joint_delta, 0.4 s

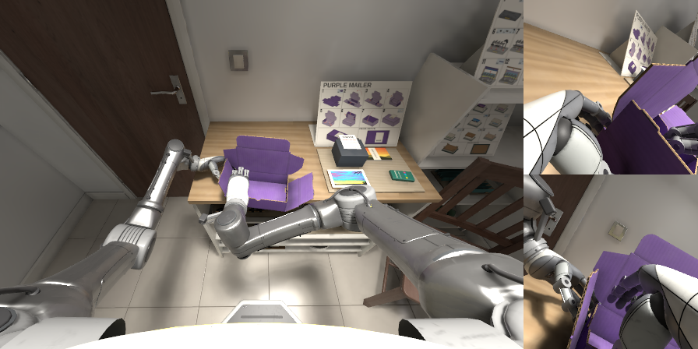R joints 52 14 -95 103 -21 -103 114, 548 97 902, 57 7 -82, 82 -13 56, 83, tips 10 -2 133, 25 98 136, 7 98 135, -11 99 132. L joints 30 20 -5 73 88 -84 9, 623 120 871, -55 -75 -36, -83 54 16, 63, tips 13 -15 134, 25 -92 135, 7 -97 136, -11 -93 131. Torso joints 777. Base. Head 0 50. Camera 133 2 1471, 64 0 -77, 0 -100 0

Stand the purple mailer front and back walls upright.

R494481437429340487495506t500498501i500506500m500507500r500506500 L500500499499500499498501t499503500i499504500m500499500r500500500 B500500500 E501500
